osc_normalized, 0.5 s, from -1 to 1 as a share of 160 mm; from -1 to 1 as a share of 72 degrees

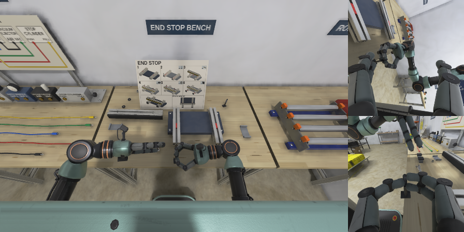R 316 -3 961, -5 97 -22, 100 5 0, 2, tips 0 -11 129, 12 8 131, -12 7 131. L 316 63 1078, 16 -96 -24, -30 -28 91, 126, tips 0 75 145, 12 -74 147, -12 -74 147. Base. Head 0 54. Camera 123 0 1539, 58 0 -81, 0 -100 0

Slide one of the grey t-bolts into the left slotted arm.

[0.302, -0.022, -0.003, 0.000, 0.000, 0.000, 1.00, 0.000, 0.000, 0.000, 0.000, 0.000, 0.000, 0.000, 0.000, 0.000, 0.005, 0.000, -0.001, 0.000, 0.000, 0.000, -1.00, 0.000, 0.000, 0.000, 0.000, 0.000, 0.000, 0.000, 0.000, 0.000, 0.000, 0.000, 0.000, 0.000, 0.000]
